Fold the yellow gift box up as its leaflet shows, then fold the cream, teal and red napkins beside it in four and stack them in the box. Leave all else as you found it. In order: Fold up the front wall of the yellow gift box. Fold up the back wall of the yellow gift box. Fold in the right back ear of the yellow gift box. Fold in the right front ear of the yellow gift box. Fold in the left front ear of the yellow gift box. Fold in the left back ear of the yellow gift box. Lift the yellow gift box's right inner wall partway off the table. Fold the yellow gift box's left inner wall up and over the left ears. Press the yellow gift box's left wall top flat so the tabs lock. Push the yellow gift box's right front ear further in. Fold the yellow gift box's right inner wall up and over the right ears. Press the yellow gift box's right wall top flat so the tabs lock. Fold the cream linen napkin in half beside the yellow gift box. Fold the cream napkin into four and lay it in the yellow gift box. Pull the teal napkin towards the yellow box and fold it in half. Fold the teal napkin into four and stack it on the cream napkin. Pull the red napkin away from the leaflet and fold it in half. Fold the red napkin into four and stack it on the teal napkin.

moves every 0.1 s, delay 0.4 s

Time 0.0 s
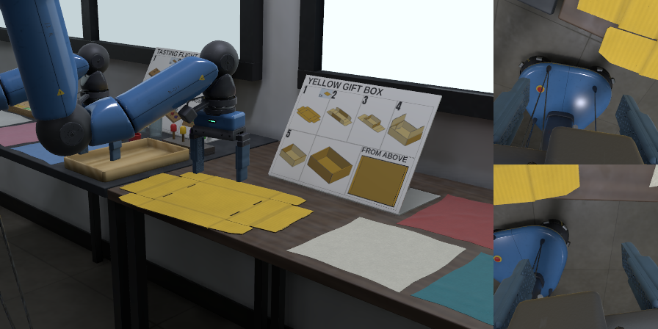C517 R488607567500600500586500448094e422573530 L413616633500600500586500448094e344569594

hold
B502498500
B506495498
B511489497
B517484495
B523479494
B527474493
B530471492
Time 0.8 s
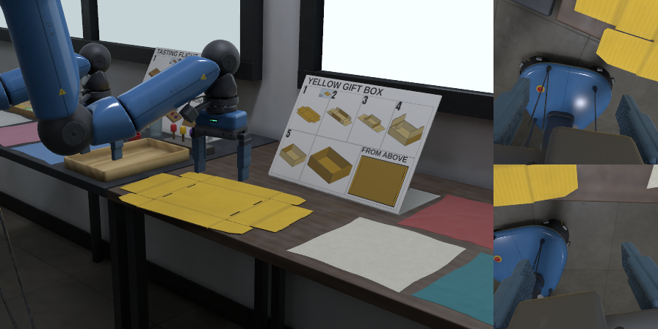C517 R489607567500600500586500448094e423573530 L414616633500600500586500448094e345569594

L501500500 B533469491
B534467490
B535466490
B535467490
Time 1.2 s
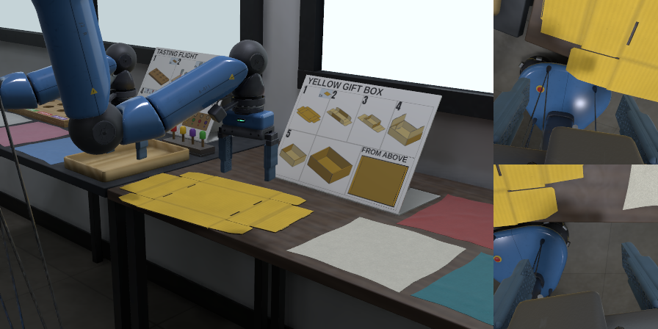C517 R505607568500600500584500446094e436573532 L431616636500600500584500447094e359569598

B534468490
B532469491
B530471492
B527475493
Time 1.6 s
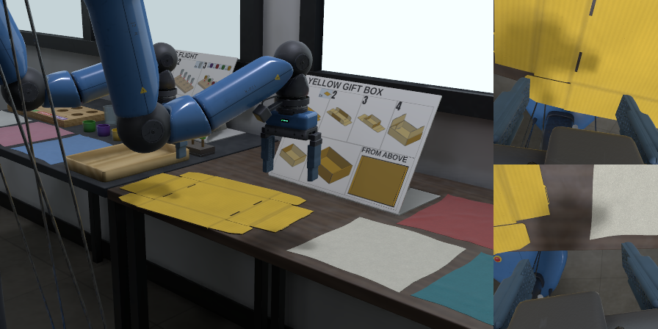C517 R527607569500600500583500444094e456573535 L455616639500600500583500444094e381569603

B522479494
B517484495
B511489497
B506495498
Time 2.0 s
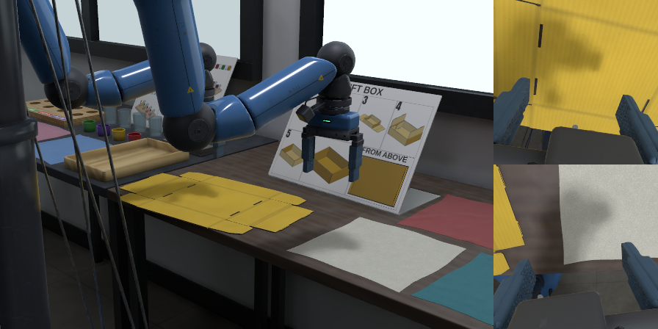C517 R547607569500600500581500442094e476573538 L477616642500600500581500442094e403569608

hold
hold
hold
hold
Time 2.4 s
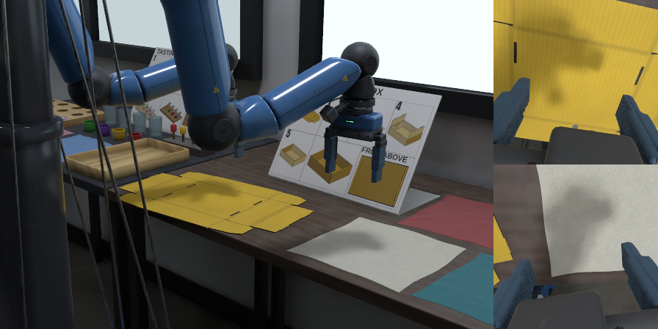C517 R557608569500600500580500441094e486573539 L488616642500600500580500441094e415569610

hold
R496501513500494501500 L498502500500506499496
R489501526500488501497 L493503500500512498493
R485501530500485500500 L490504501500514497500
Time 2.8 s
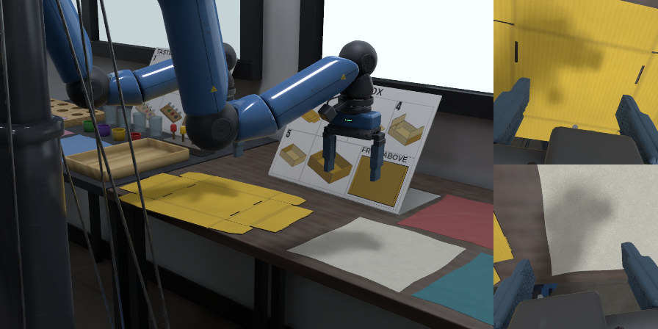C517 R556607569500600500580500441094e487573539 L487616642500600500580500441094e415569610

R484501529500485500495 L490504501501515497500
R485502529500486501500 L491504500501515497496
R486503529500486501500 L492505499500514498493
R486503529500485501500 L493506499500514498500
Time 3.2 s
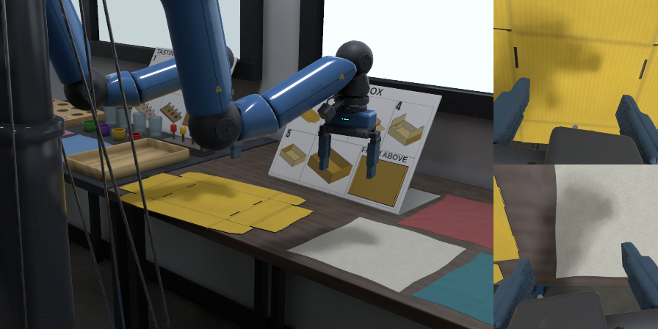C517 R554608576499600500587501451094e487573540 L486617642502600500573499431093e413570609

R485503528501486501496 L493506499501514497496
R484503528501486501500 L493505499501514497500
R484503528500486501500 L493505498500515497497
R484504528500486501500 L493506498500515497500
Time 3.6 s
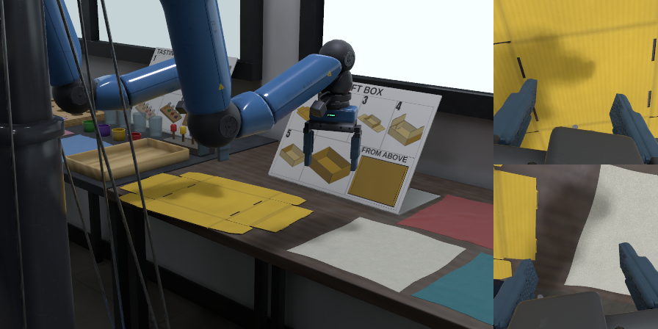C517 R547609590499600499596501471089e487573543 L482619643506600500555496417080e408572608

R484504528500485501497 L494508498501514498496
R484505528500486501500 L495508498501514498500
R484506527501486501500 L495508498500514497496
R484505527501486501500 L495507498500514497500
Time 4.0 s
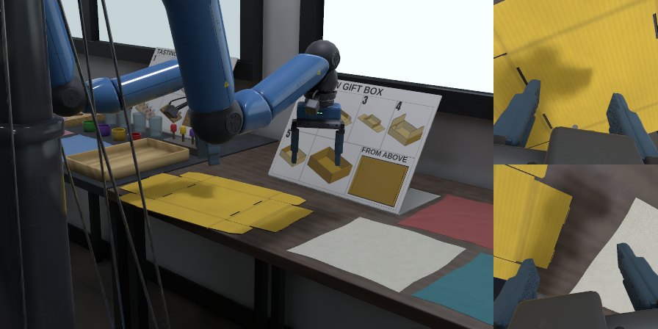C517 R540610602498600498600502493085e488572547 L479622642511599498535495406073e403573606

R483506527500486501497 L495507497500514497497
R483507526500486501500 L496509497500514498500
R483508526500485501500 L497509498501514498496
R484508527501485501500 L498509498501514497500
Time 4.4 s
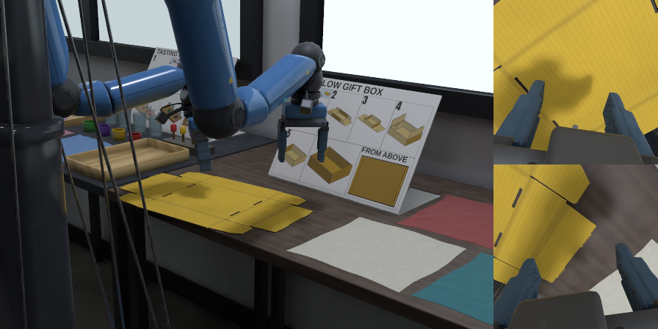C517 R534612613497600498599503513082e488571552 L477625641513599497516495401065e399574604

R484509526501486501496 L498509497500514497497
R484510525500486501500 L498509497500514497500
R483512524500486500500 L498509498500514497496
R484514523500486500500 L498509499501514498500
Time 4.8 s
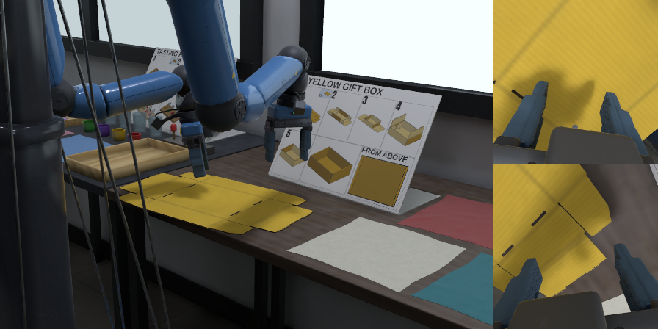C517 R525616627496600497593505538079e489570559 L475629640517598494491495401058e396574603

R485516522500486501497 L499509498501514498497
R486519520501486501500 L500509498500515497500
R487523518501486501500 L500509499500515497496
R491526514500486501500 L499509499501514497500
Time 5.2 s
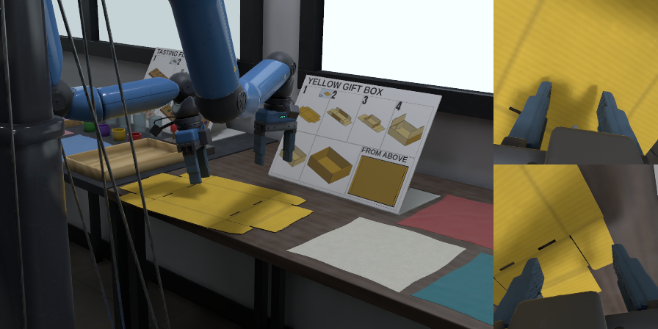C517 R518622638496600495582506557075e489567566 L474634639519598490469496405051e395574602

R494526509500487501500 L499509499501513497500
R497516504501492500500 L500506499500508499500
R499505501501497500497
R500500499500499500497
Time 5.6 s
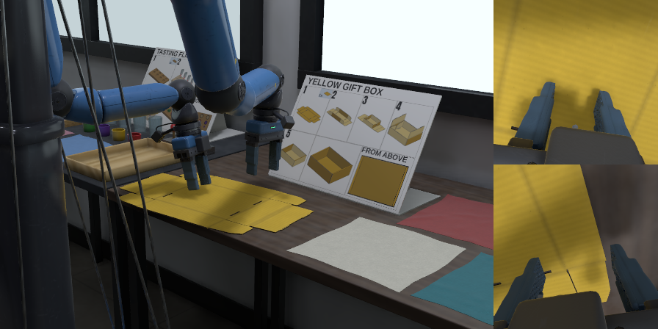C517 R512631647495600495568507573072e489564574 L474638638520597486448499414044e395574603

R500499499500500500497
R500499500500500500497
hold
R500500500
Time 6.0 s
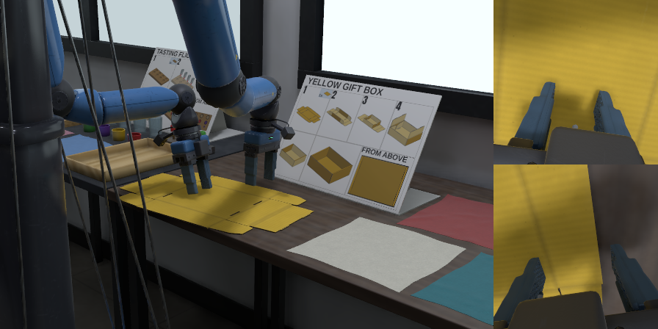C517 R511637648495600494559507580072e489562578 L474640638520597484440500420044e396574603

hold
hold
hold
hold
hold
